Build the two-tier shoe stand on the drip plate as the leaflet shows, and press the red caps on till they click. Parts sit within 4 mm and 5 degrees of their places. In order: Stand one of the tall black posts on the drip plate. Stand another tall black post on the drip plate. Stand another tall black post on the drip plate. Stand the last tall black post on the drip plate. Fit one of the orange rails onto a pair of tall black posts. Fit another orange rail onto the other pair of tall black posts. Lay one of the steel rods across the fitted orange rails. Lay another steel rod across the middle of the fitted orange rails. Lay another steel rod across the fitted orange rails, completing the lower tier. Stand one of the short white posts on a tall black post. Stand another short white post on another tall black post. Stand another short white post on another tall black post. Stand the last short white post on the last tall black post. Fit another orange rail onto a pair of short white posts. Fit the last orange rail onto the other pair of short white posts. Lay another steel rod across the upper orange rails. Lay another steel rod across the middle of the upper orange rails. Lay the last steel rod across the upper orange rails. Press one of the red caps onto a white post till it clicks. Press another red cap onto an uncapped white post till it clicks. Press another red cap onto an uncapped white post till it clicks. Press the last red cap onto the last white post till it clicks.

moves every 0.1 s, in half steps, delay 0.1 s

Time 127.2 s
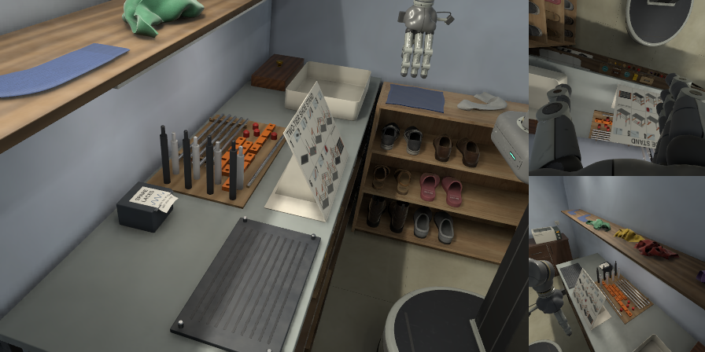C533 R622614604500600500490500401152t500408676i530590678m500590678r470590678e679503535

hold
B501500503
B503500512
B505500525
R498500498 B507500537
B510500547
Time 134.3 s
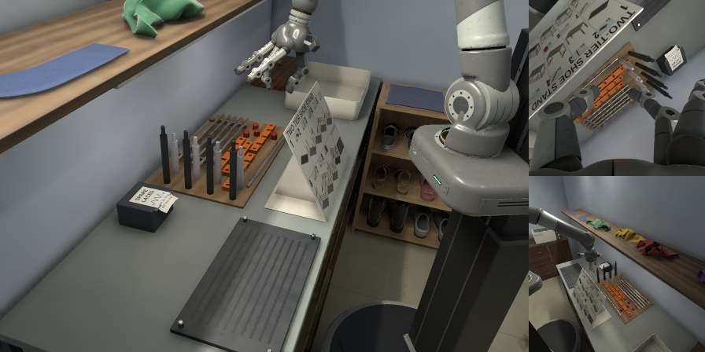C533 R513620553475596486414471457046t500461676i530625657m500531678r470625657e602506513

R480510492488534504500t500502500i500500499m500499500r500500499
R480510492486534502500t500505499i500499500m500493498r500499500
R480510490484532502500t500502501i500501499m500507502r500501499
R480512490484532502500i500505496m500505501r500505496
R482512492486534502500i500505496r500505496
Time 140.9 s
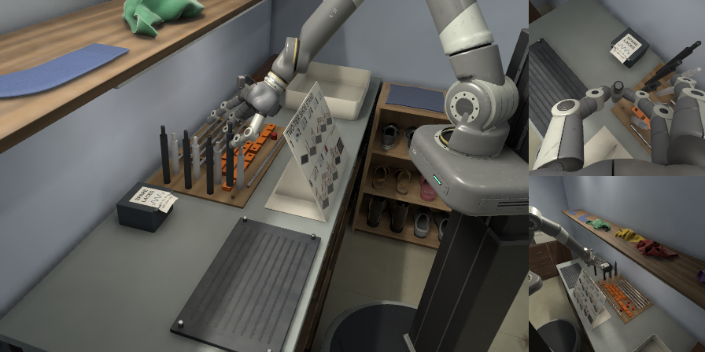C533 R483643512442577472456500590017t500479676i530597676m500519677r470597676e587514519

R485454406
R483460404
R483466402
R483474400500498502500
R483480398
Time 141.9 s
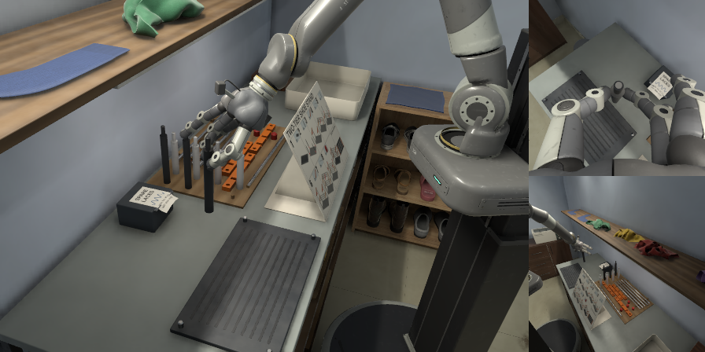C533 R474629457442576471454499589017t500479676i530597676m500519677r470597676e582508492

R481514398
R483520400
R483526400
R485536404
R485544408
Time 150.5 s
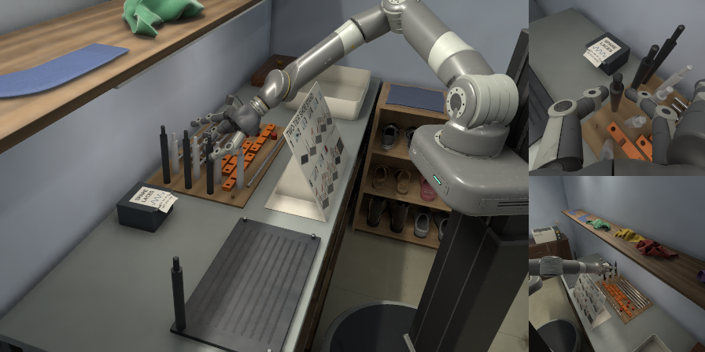C533 R467665533430562465455499589020t500477676i530624657m500521678r470624657e597567569

Rt500505498i500494505m500491497r500494505
R500498500t500506497i500493506m500488495r500493506
R500488500i500492506m500489496r500492506
R500478500t500507498i500492506m500489496r500492506
R502468500i500492506r500492506
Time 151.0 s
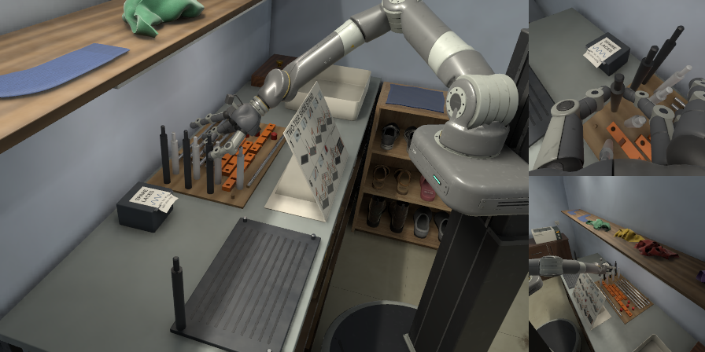C533 R467664534430562465455499589017t500478675i530617663m500519677r470617663e597565568

R502464500i500492505r500492505
R500466500i500492505r500492505
R500474498i500492505r500492505
R500486498i500492505r500492505
Ri500492505r500492505
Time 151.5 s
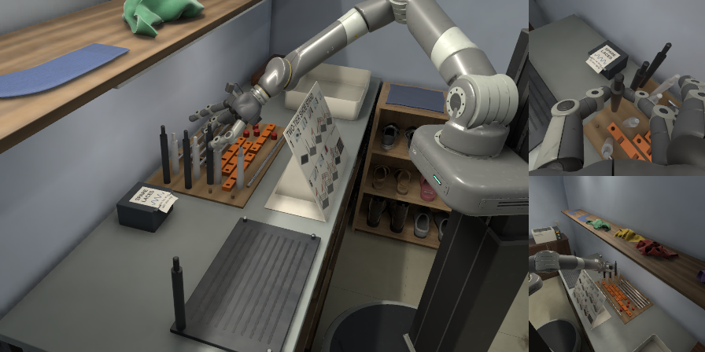C533 R467656533430562465455499589017t500479675i530605671m500519677r470605671e599559567

Ri500493504r500493504
hold
R500498498
R508492492502496498500
R518486482504488496500
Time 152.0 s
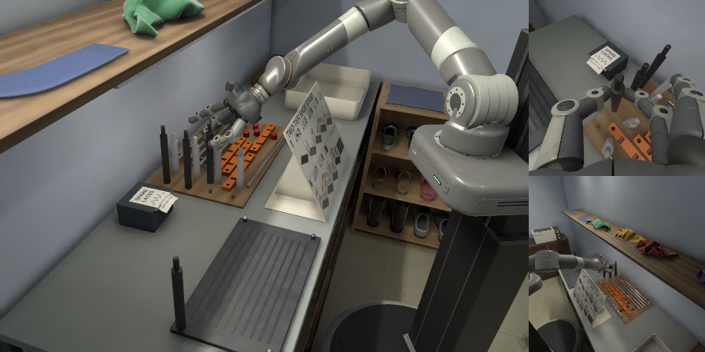C533 R468655533430562465455500589017t500479675i530597676m500519677r470597676e599558566

R530480468504480496500
R537478456506472496500
R537480446506466494500
R533484440504462494500
R531488436500462496500
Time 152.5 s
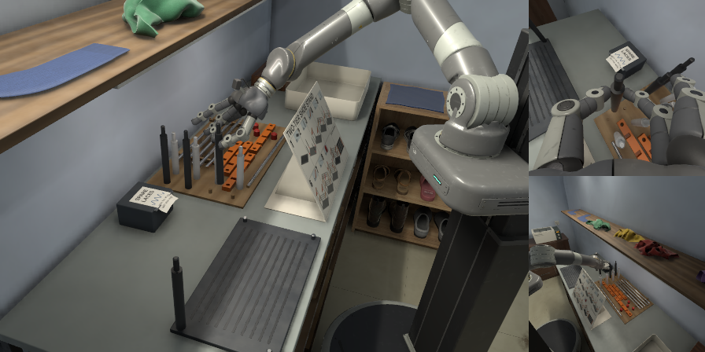C533 R476650522442567453435497576017t500479675i530597676m500519677r470597676e599551563

R529492436498460496500
R529496438498460498500
R529500440496462500500
R533506446494464502500
R535514456492468502500
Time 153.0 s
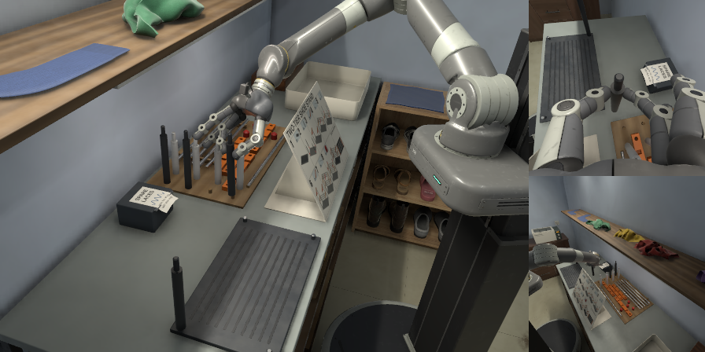C533 R485649505464566434412499548017t500479675i530597676m500519677r470597676e595555564

R536524472492476504500
R536532486494482504500
R528530496496488502500
R516526500498494500500
R508518502498498500500
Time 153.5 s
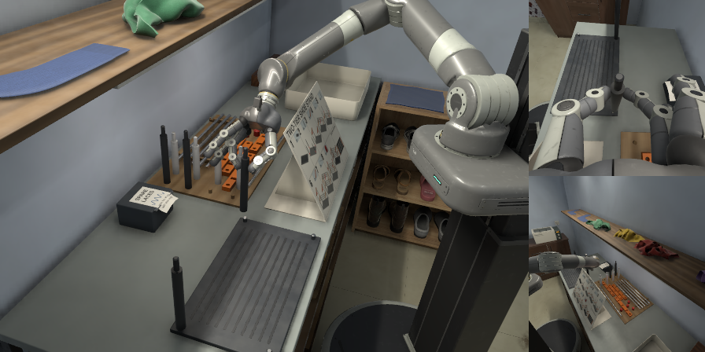C533 R494656499475562425405498531017t500479675i530597676m500519677r470597676e595564567

R504510502
R502504502
hold
hold
hold
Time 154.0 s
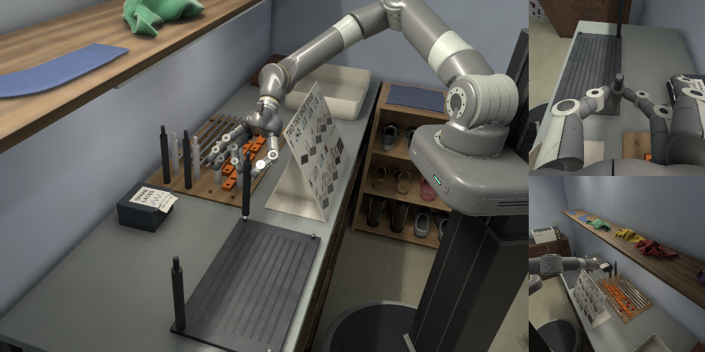C533 R495658499475561425405499531017t500479675i530597676m500519677r470597676e596565568

R500508500502498500500
R498518500
R498522498
R500520498
hold
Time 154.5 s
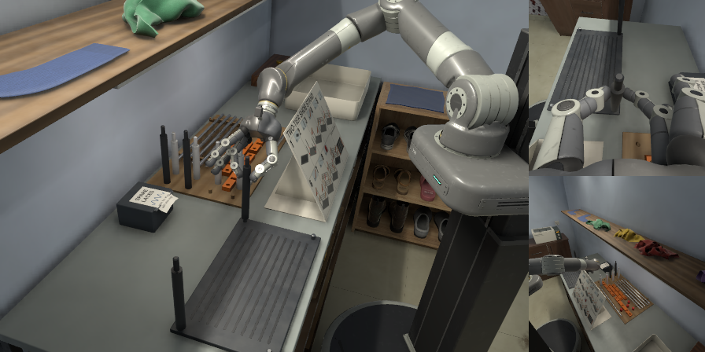C533 R495662499476562425405498530017t500479675i530597676m500519677r470597676e594567568

R500502500
R500500500
hold
R500502500
R500510500
R500516500
R500512500
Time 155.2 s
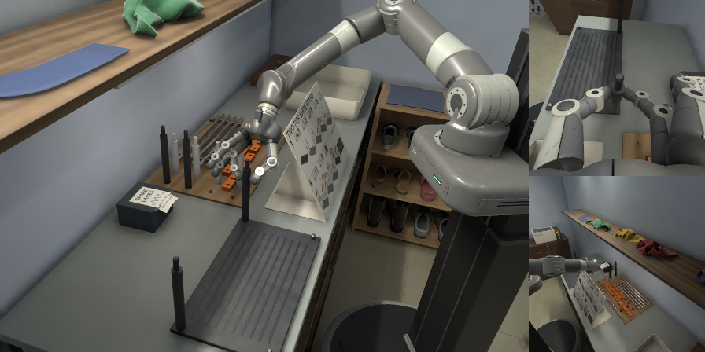C533 R495664499476562425405498530017t500479675i530597676m500519677r470597676e593569568

hold
hold
R500502502t500504499m500495499
Rt500499500m500499500
R502500502t500498500m500501500
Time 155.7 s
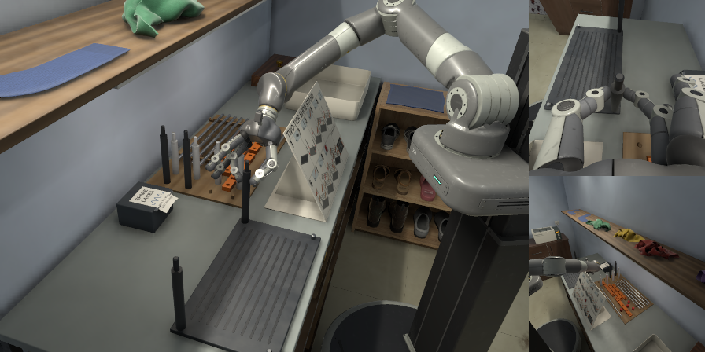C533 R495665500476562425405498530018t500478675i530597676m500520678r470597676e593569568

R502498504t500497500m500503500
R504490514t500496500m500504500
R508480524t500492500i500508496m500508500r500508496
R510472534i500516491m500508500r500516491
R506468542500502500500t500494500i500520487r500520487
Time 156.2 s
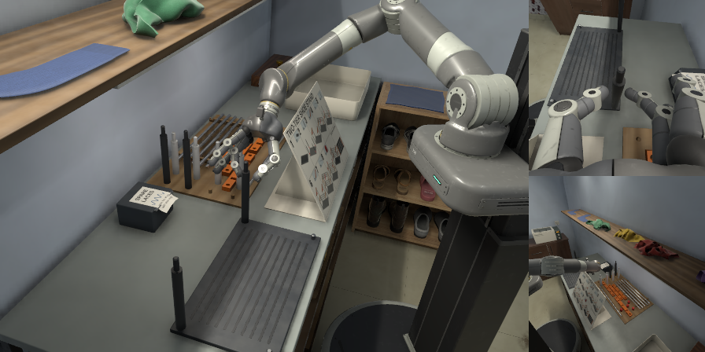C533 R496661505475562425405498530032t500471676i530604672m500527678r470604672e597567569

R489472556502506500500i500516488r500516488
R473476566504510498500i500510492r500510492
R459476572506518494500i500508493r500508493
R451476573508528492500i500508493r500508493
R453476569508534492500i500508493r500508493e500470488
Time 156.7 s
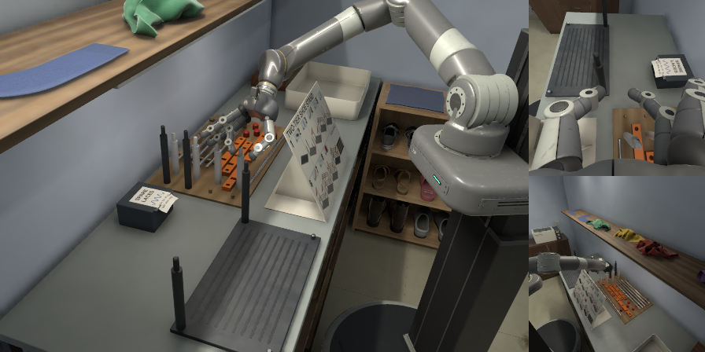C533 R488654523467566432410500543038t500468676i530618663m500530678r470618663e597560567

R457476562508536494500i500509492r500508492
R461480554506538496500i500505496r500505496
R461482550506538498500i500503497r500504496
R461484548504538498500
R459488544504538500500r500502498
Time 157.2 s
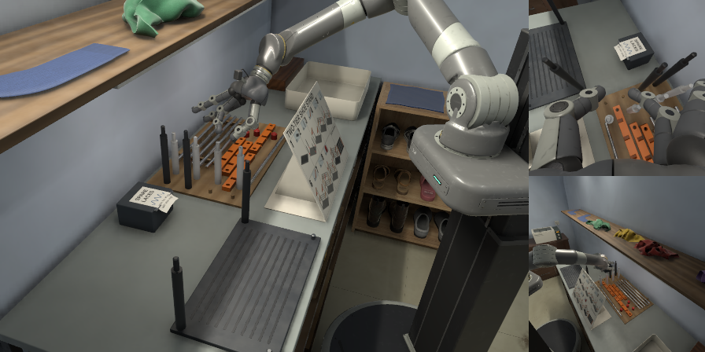C533 R477649539450571450430501572038t500468676i530624658m500530678r470624657e597552563

R458494536502536502500
R456502527500532504500
R452514517500526504500
R452526507500520504500
R460528498500512502500
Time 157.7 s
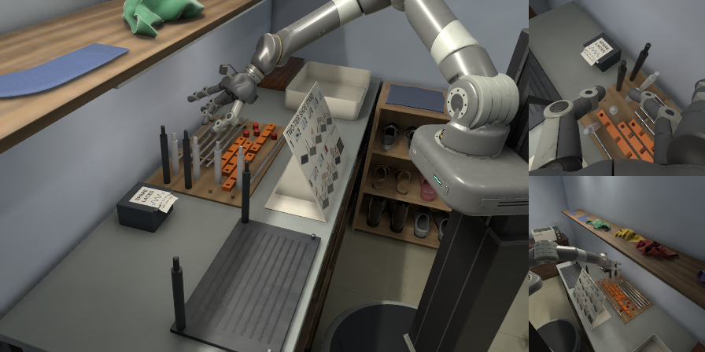C533 R464651546437570466452500588038t500468676i530625657m500530678r470625657e592551560

R472524492500506502500
R484518492
R490512494
hold
hold
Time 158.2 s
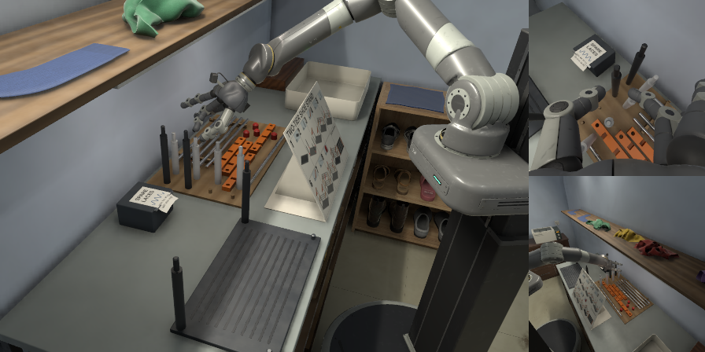C533 R459655544436569468455500589038t500468676i530625657m500530678r470625657e587555560

hold
hold
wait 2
R488514492
R474528486500500498500
R466536482
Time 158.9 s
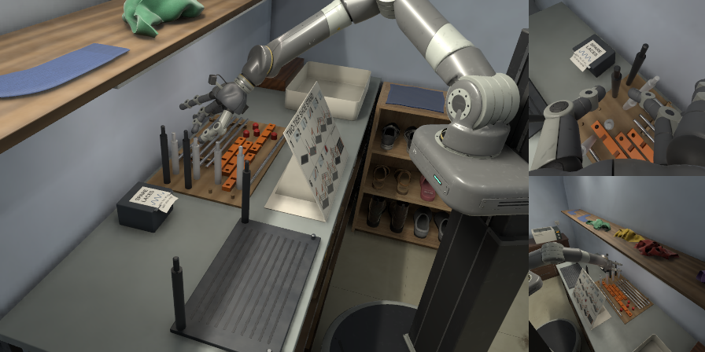C533 R456658543436570467455500589038t500468676i530625657m500530678r470625657e584557560

R468534484
R474528486
R478522490
R488514494500502500500
hold
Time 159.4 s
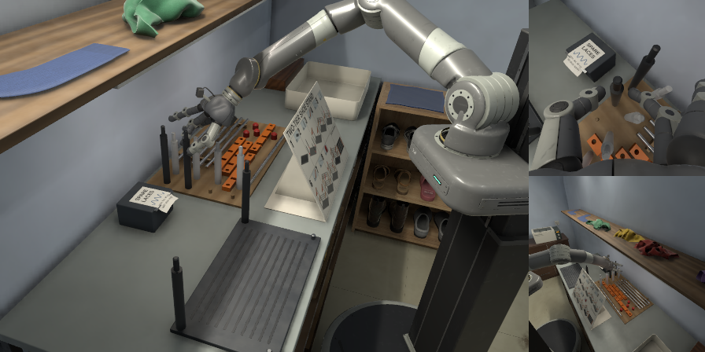C533 R450665539436570468455500589038t500468676i530625657m500530678r470625657e577562558

hold
hold
Rt500504500m500496500
Rt500512500m500488500
hold
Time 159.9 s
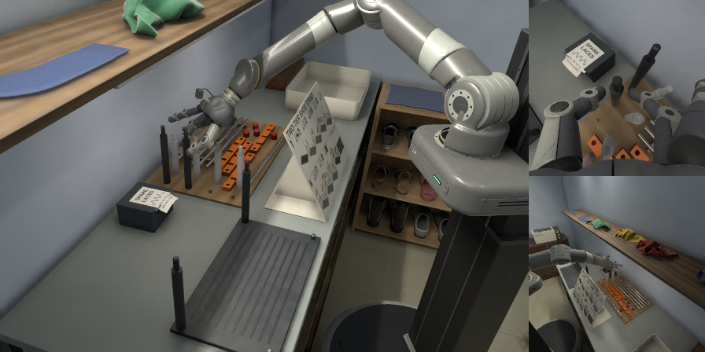C533 R450665540436570468455500589031t500471676i530625657m500526678r470625657e577562558

Rt500508500m500493500
Rt500503499i500498502m500495498r500498502
Rt500505498i500493506m500491497r500493506
R500498500t500506497m500488495
R500488500i500492506m500490496r500493506
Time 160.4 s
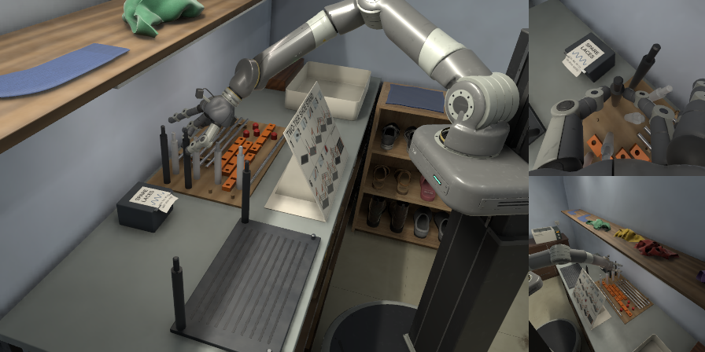C533 R450665540436570468455500589017t500478675i530620661m500519677r470620661e577562558

R500478498t500507498i500492506m500489497r500492506
R500468498i500492506m500490497r500492506
R500464500i500492505r500492506
R500466500i500492505r500492505
R502474500i500492505r500493505
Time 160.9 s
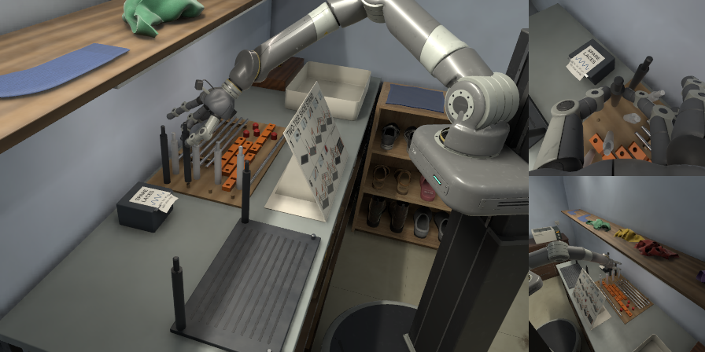C533 R450657539436570468455500589017t500478675i530608669m500519678r470609669e578557556

R500484500i500492505r500496503
Ri500492505r500496502
Ri500494503r500501499
hold
R502498498
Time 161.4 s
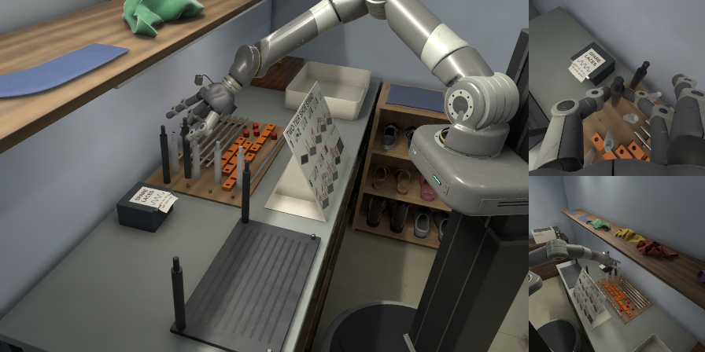C533 R450655539436570468455500589017t500478675i530598675m500519678r470601674e578555556

R508494486i500497501
R514488470502500500500
R525480448
R533476428502498500500
R539476412502498498500
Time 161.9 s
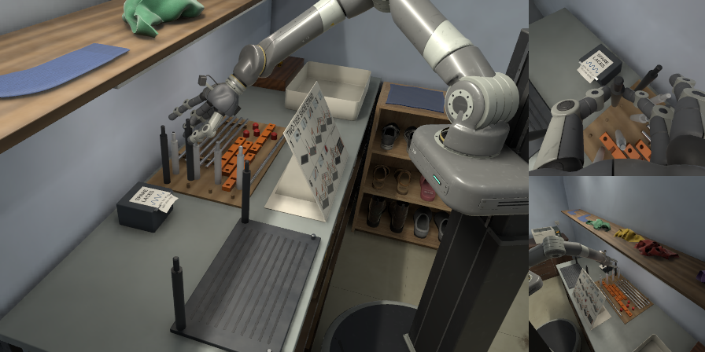C533 R455651529436570469455499589017t500478675i530595676m500519678r470602674e581547553

R541480404504500498500
R541484398502500498500
R541486398500498498500
R539488400500498498500
R537490398500498496500
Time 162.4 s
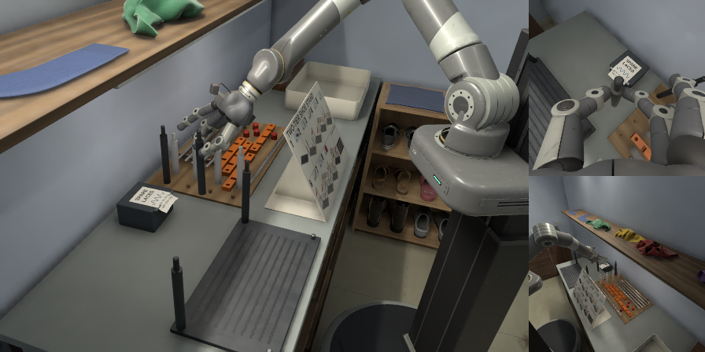C533 R466647502437571470455498589017t500478675i530595676m500519678r470602674e582533542

R537492396
R537492396
R539492398500498498500
R539492398
R537492398500500498500
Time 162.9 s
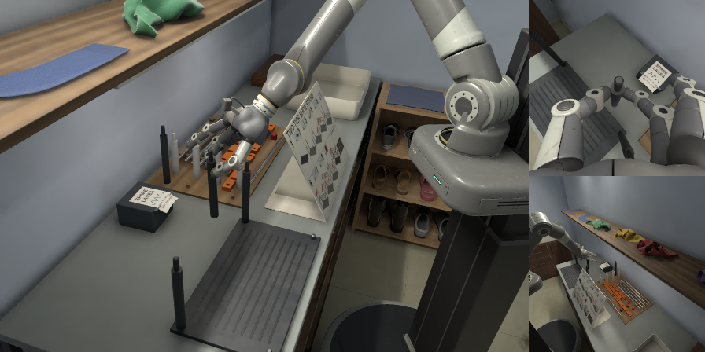C533 R477645473439573469454499589017t500478675i530595676m500519678r470602674e579523528

R537494398500500498500
R537494396e485468422
R537494396e487472420
R537494396e489476424
R539496398e491482426
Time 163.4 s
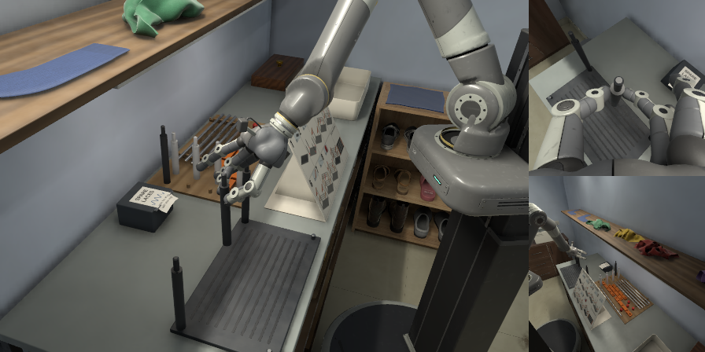C533 R487643445439573469454499589017t500478675i530595676m500519678r470602674e576515507

R539496400e491486426
R541498398e491488428
R541498398e489494432
R543502400500498502500e487500434
R545506403e483506438
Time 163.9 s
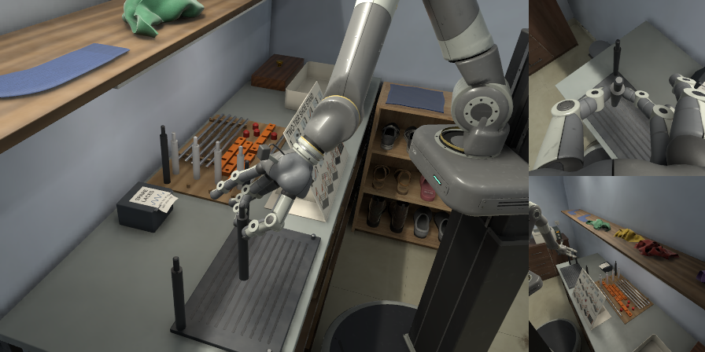C533 R498643417439573469454499589017t500478675i530595676m500519678r470602674e573513488

R549510403498500504500e477514442
R549518409e467522444
R547528419498500504500e457532445
R537538434496500504500
R527544454496500504500
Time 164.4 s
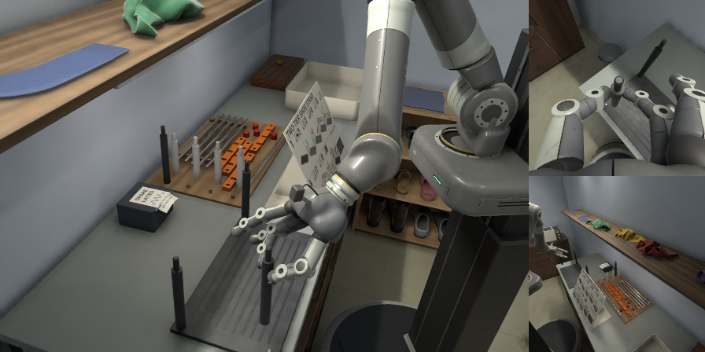C533 R511649394436570468454498589017t500478675i530595676m500519678r470602674e563520473

R516542474
R508534488
R502522496
R502512500
hold
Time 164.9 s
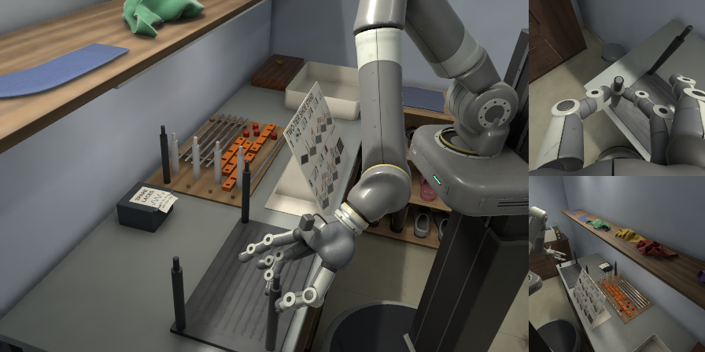C533 R513657390436569468454499589017t500478675i530595676m500519678r470602674e555528468

R500502502
hold
hold
R500508500
R498516500502500502500
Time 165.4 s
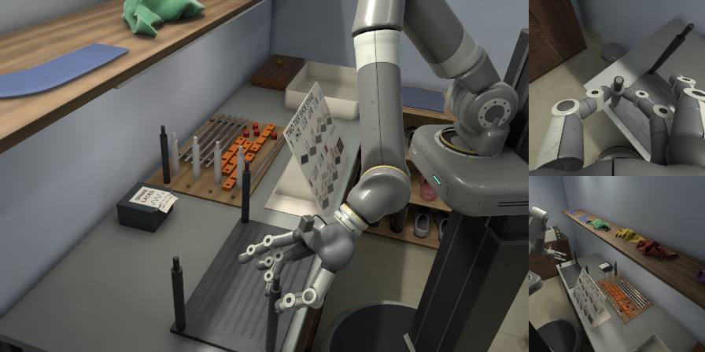C533 R513658390436569467454499589017t500478675i530595676m500519678r470602674e554528468

R498520500
R498518500500500500500
R500510500
hold
hold
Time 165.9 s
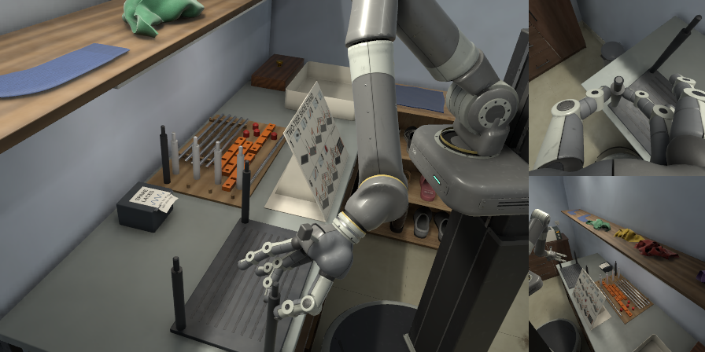C533 R512662390435569468454498589017t500478675i530595676m500519678r470602674e551532467

R500510500
R500518502
R500514500
hold
hold
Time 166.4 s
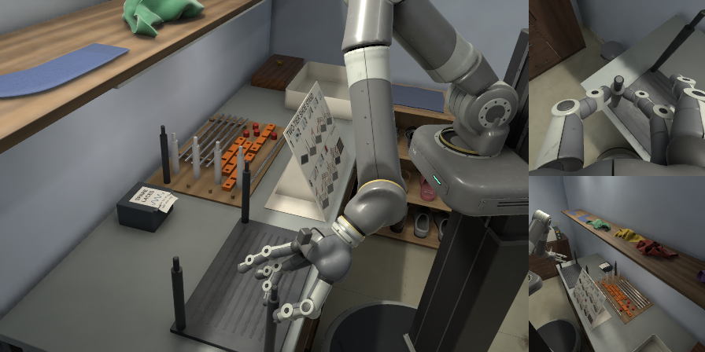C533 R513664390435569468454498589017t500479675i530595676m500519678r470602674e550534466

hold
R500502502t500505498m500492497r500505497
R502500502t500502499m500497499r500502499
Rt500499500m500501500r500499500
R504498502t500498500m500502500r500498501
R512488506t500496500m500503500
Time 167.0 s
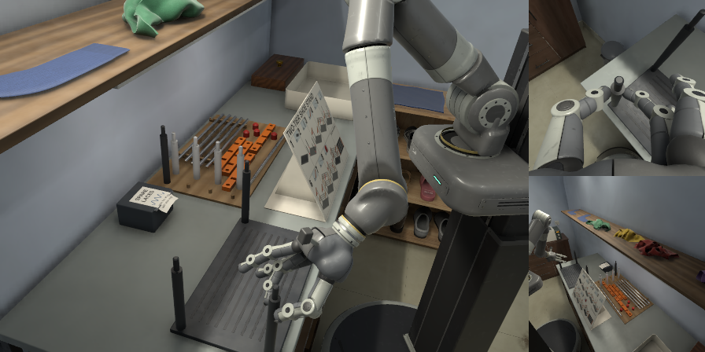C533 R513664391435569468454498589019t500478675i530595676m500520678r470602674e550533466

R522478510t500495500m500504500
R530468516t500492500i500514492m500509500r500511493
R532460520502502498500i500517491r500517488e540456514
R524458524504506494500t500495500i500517490e552450517
R514462530506510490500i500515490r500512490e562446515
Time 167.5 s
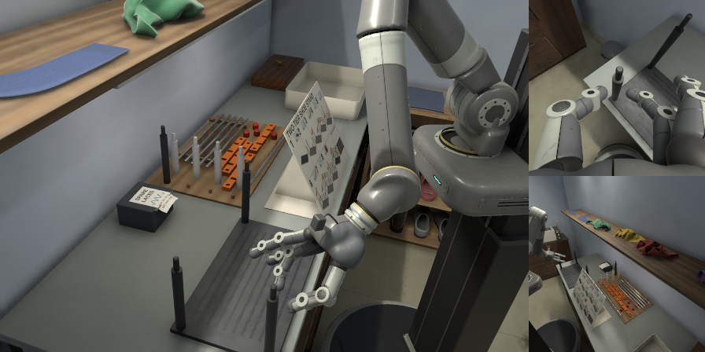C533 R520656395436570469455498589036t500470676i530608669m500529678r470613667e560523469

R498468542506516486500i500513490r500508493e564448515
R483474554506522482500i500510492r500506495e560454515
R467480566504528482500i500506495r500504497e550464517
R455484571504532482500e538474516
R451488575504534484500e524484516
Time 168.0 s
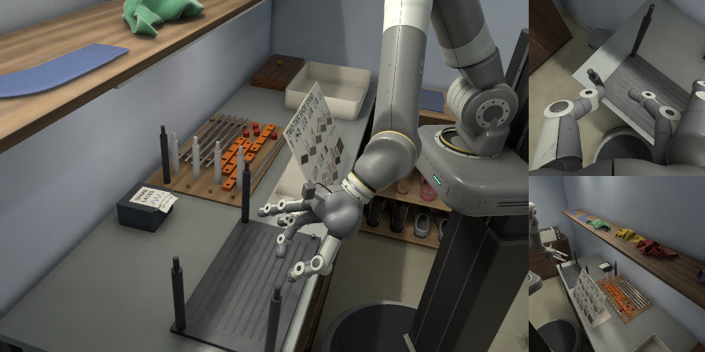C533 R516649409442580485473499596038t500468676i530624658m500530678r470625657e574512474

R447490575504536486500e510492516
R445492577504536490500
R443492577504536492500
R443494579504536492500
R443496579504536494500
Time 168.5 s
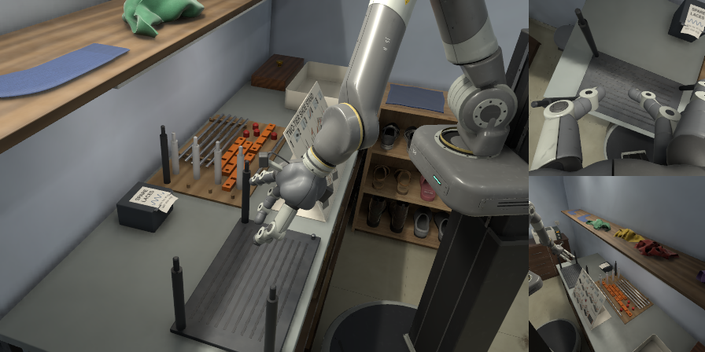C533 R501647431450586505507498600039t500468676i530625657m500530678r470625657e574512478

R443496577506536496500
R443494577506538496500
R441494577506538498500e468522514
R441496577508536500500e464524512
R441496577508536502500e464526506
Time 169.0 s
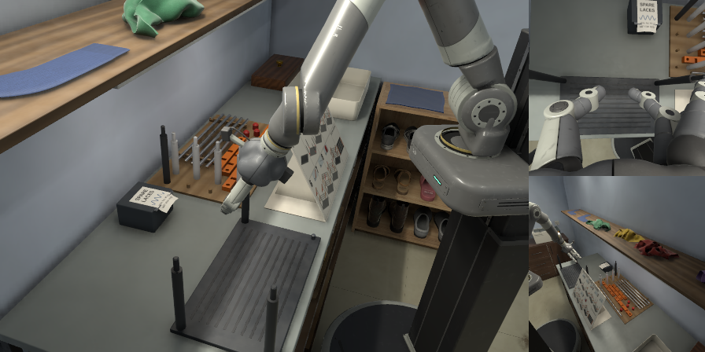C533 R485645453459587526541492591039t500468676i530625657m500530678r470624657e566517482

R441496575508536504500
R441496577510536506500
R439498577512534506500
R439500575512534508500
R439500577512534510500
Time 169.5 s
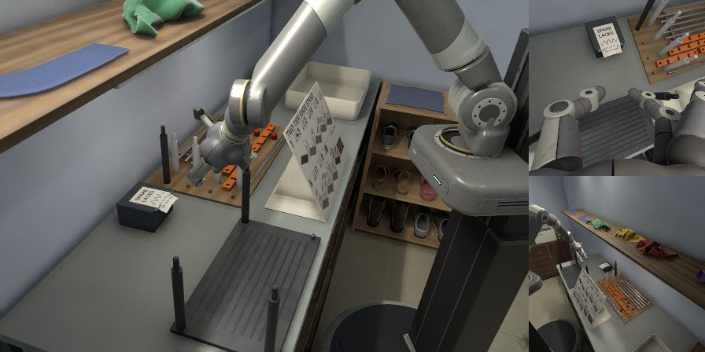C533 R469645475468583546569487571039t500468676i530625657m500530678r470624657e556526482

R439500579512534512500
R439502581512532514500
R437506581512530514500
R437508583514530514500e454562499
R437510583514528516500e454568501
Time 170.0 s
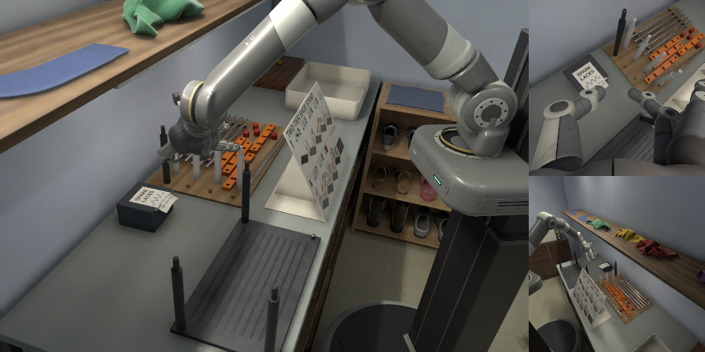C533 R452645497477574563589490545039t500468676i530625657m500530678r470624657e544540480

R439512585514526516500
R443516585514522516500
R449522583512518514500
R459528576510512510500
R469532564506508508500
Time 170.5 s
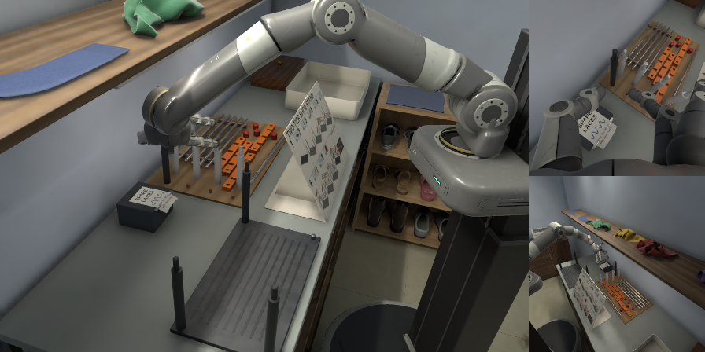C533 R437650521484564575597498523039t500468676i530625657m500530678r470624657e533560482

R481528548504504506500
R490520534
R496514518
R498508508
hold
